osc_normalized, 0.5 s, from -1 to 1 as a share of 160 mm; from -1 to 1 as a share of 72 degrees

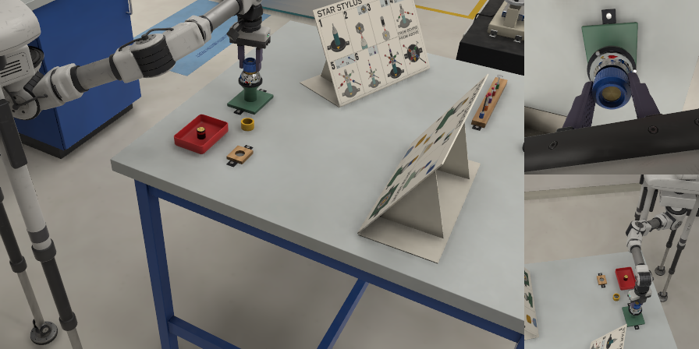R 837 -210 129, 0 0 -100, -43 90 0, 42. Base. Camera -259 -1387 978, 55 56 -62, 72 -70 1

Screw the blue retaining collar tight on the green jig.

[0.000, 0.007, 0.000, 0.003, -0.001, -0.003, -0.03, 0.000, 0.000, 0.000]
